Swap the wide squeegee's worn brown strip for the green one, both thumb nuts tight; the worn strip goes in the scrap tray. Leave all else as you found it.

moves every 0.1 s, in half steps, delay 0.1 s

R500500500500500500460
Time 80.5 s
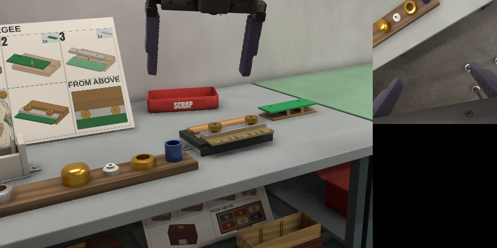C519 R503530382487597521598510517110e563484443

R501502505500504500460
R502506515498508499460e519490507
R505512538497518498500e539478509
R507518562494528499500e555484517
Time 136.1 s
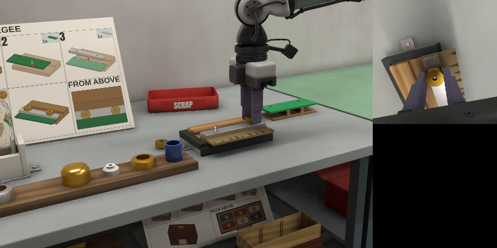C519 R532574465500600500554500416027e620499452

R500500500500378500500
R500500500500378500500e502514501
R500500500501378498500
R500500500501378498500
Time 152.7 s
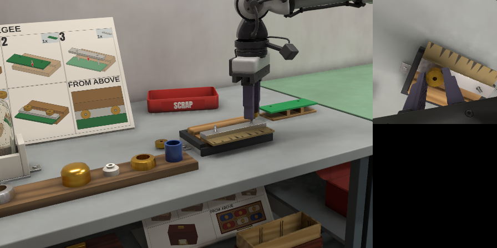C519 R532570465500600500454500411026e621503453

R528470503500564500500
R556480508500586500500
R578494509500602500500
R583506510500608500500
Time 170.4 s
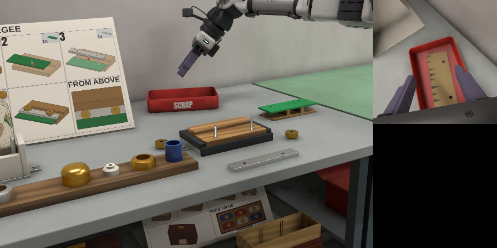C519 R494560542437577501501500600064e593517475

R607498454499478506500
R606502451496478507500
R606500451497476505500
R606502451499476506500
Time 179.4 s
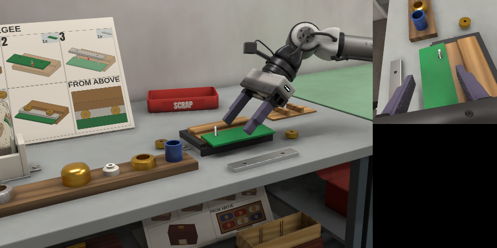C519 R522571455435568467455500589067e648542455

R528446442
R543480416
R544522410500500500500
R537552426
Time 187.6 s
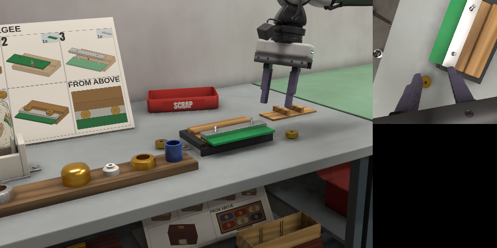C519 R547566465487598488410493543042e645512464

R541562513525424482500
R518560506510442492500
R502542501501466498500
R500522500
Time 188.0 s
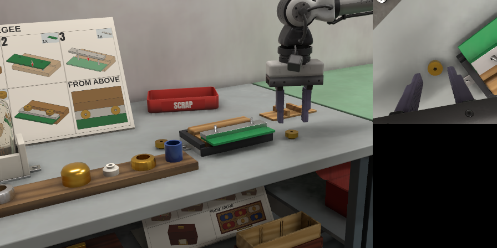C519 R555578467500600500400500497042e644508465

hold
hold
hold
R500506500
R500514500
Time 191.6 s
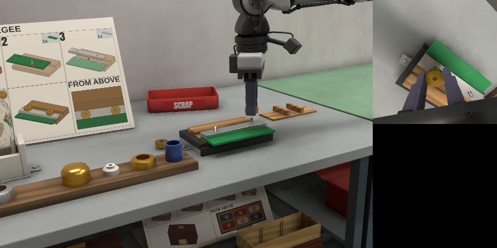C519 R532570465500600500478500403027e622505473

hold
R500502500
R501504498
R501506498
R501508498
R500510500
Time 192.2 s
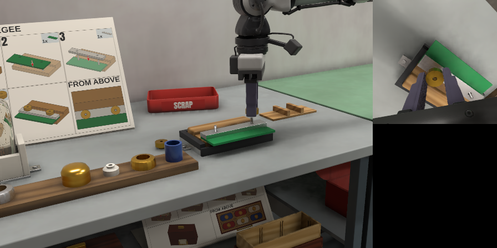C519 R532570464500600500478500403027e622505473

R500512500
R499510502
R500510500
R500508500
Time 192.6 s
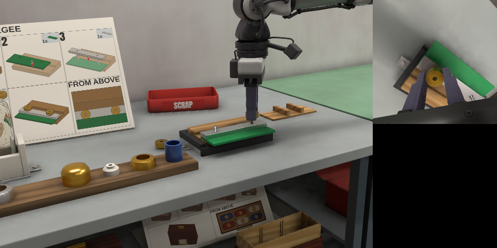C519 R532572465500600500478500403027e622506473

R500506500
R500502500
hold
hold
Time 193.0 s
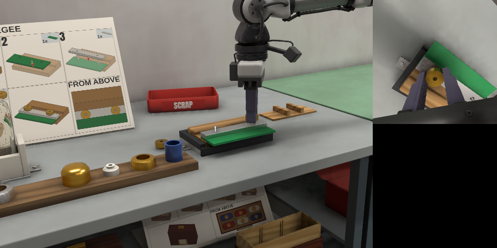C519 R532574465500600500478500403027e622507473

R500500500500546500500
R500500500500592500500
R500500500500620500500e502506501
R502500501500622500500
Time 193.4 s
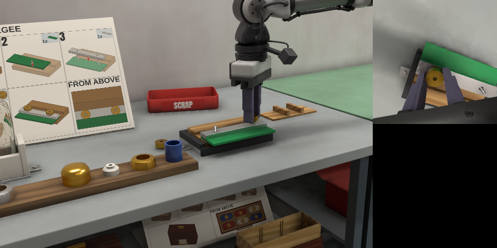C519 R532574464500600500434500425027e622507473

R502500501502622501500
R500500500500622500500
R500500500500622500500
R500500500500622500500e502506501
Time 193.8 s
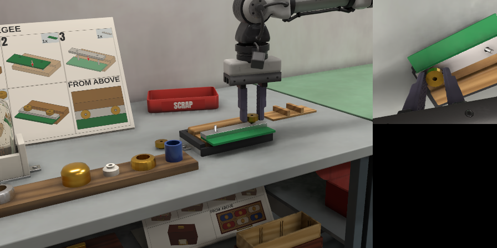C519 R532574465500600500401500489027e622508473

R502500501500620500500
R502500501500622500500
R502500501500622500500e503510499
R500500500500622500500
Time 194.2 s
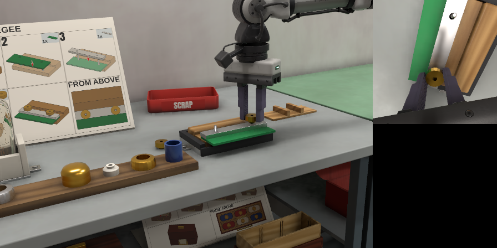C519 R532574465500600500433500574027e622509473

R500500500500622500500
R500500500502622501500
R502500501502622501500
R502500501500622500500
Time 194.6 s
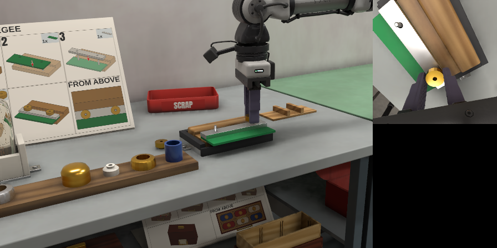C519 R532574464500600500499500600027e622510473

R502500501500622500500
R500500500500622500500e500512500
R500500500502622501500
R500500500502622501500
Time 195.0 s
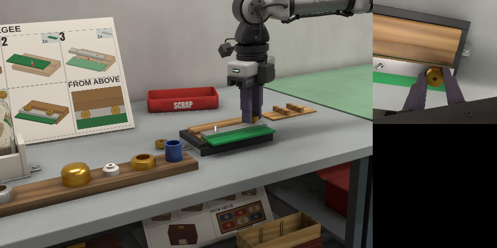C519 R532574465500600500574500567027e622511473

R502500501502622501500
R502500501500622500500
R502500501500622500500e498514499
R500500500500622500500
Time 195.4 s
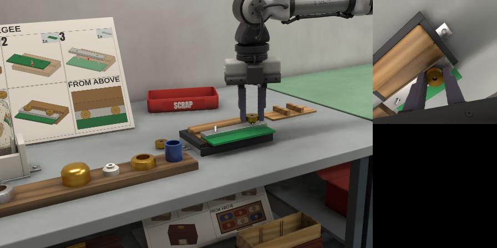C519 R532574464500600500598500480027e622513473

R500500500500622500500
R502500501500614500510
R502500501500574500500
R502500501502532501500
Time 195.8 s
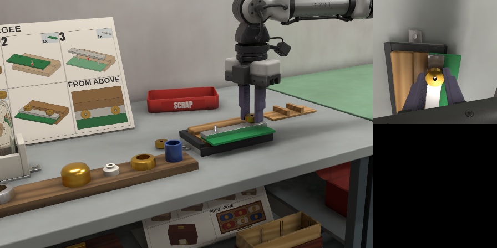C519 R532574465500600500560500420028e622515473

hold
R498500499500500500500
R498500499
hold
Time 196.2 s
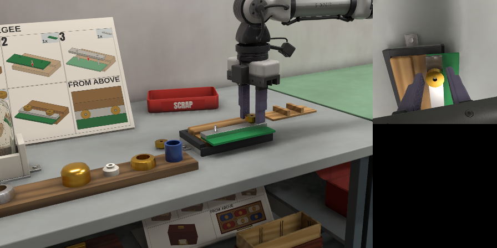C519 R532574465500600500557500418037e622515473

hold
R500500500500454500500
R500500500500406500500
R500500500500380500500e500496500
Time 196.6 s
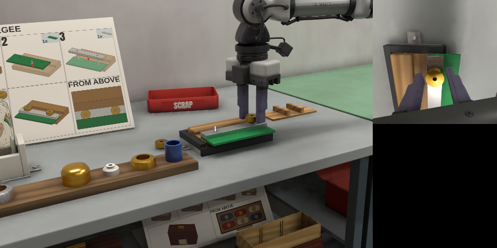C519 R532574465500600500572500431037e622515473

R500500500500378500500
R500500500500378500500
R500500500501378498500
R500500500501378498500
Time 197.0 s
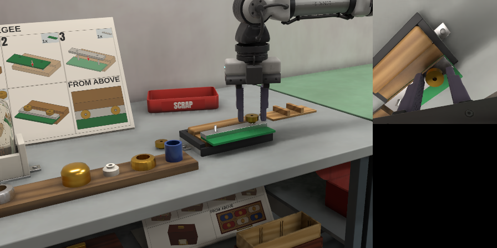C519 R532574465500600500600500507037e622513473

R500500500500378500500
R500500500500380500500e503500499
R500500500500380500500
R500500500500378500500
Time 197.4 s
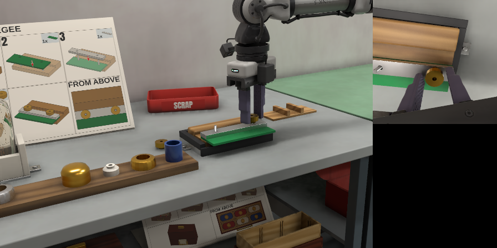C519 R532574465500600500562500579037e622511473

R500500500500378500500
R500500500500378500500
R500500500500378500500e500498500
R500500500500378500500
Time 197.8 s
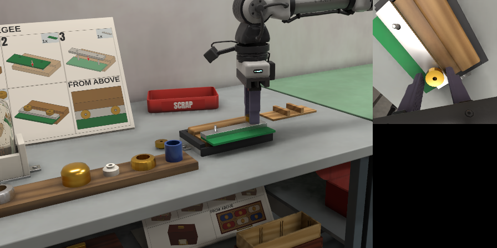C519 R532574465500600500472500596037e622509473

R500500500500378500500
R500498500501378498500
R500500500501378498500
R500500500500380500500e500500500
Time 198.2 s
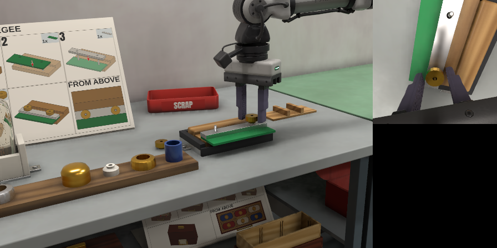C519 R532574465500600500415500553037e622508473

R500500500500380500500
R500500500500378500500
R500500500501378498500
R500500500501378498500
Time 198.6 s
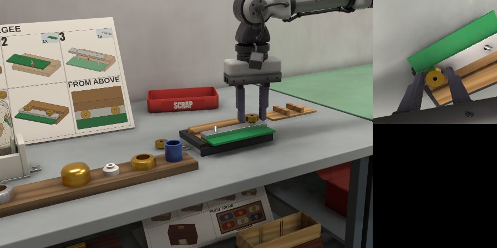C519 R532574465500600500407500463037e622507473

R500500500500378500500e500502500
R500500500500378500500
R500500500500386500500
R500500500501424498500
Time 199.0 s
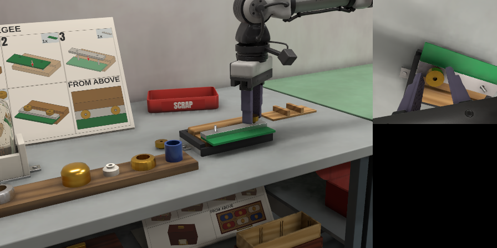C519 R532574465499600500456500410037e622507473

hold
hold
R500500500500500500479
hold
hold
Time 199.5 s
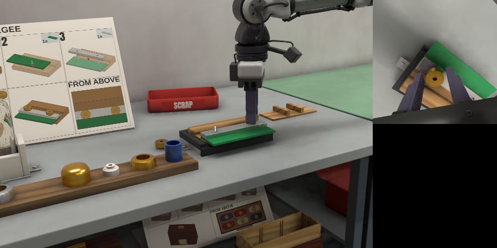C519 R532574465500600500478500402037e622506473

hold
hold
hold
R500500500500508500500
R500500500500548500500
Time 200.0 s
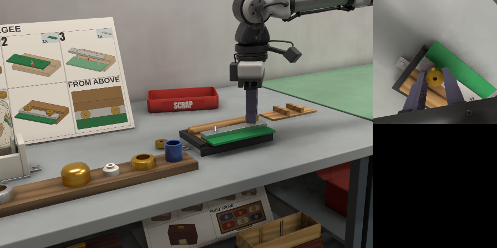C519 R532574465500600500478500402026e622506473

R500500500500590500500
R500500500499616502500e503510499
R500500500499620502500
R500500500499622502500
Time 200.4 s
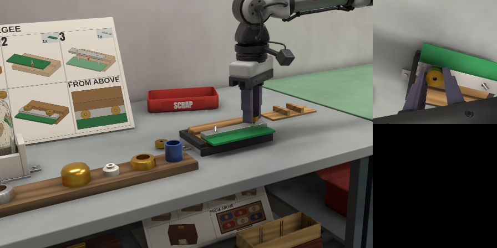C519 R532574465500600500434500425026e621507473

R500500500499622502500
R500500500499622502500
R500500500499622502500e502510501
R500500500501622503500
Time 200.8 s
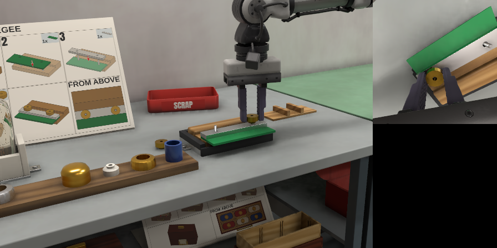C519 R532574465500600500400500499026e621507473

R500500500501622503500
R500500500501622503500
R500500500499622502500e503508499
R500500500500622500500
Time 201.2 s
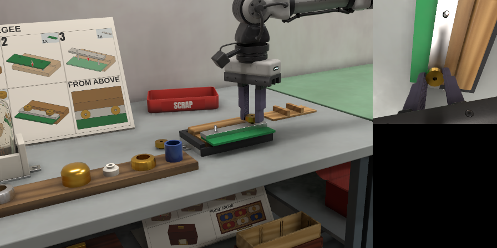C519 R532574464500600500441500581026e622509473

R500500500500622500500
R500500500502622501500e503510499
R500500500502622501500
R502500501502622501500
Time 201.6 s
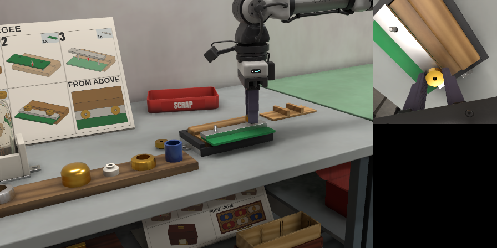C519 R532574464500600500510500600026e622510473

R502500501500622500500
R502500501500622500500
R500500500500622500500e500510500
R500500500500622500500
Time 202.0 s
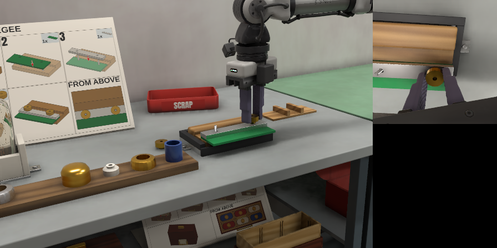C519 R532574464500600500586500550026e622512473

R500500500500622500500
R502500501500622500500e498508499
R502500501500620500500
R502500501500622500500
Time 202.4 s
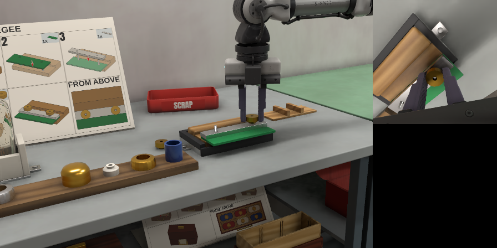C519 R532574464500600500598500480026e622513473

R500500500500614500511e498514499
R500500500500576500500
hold
hold
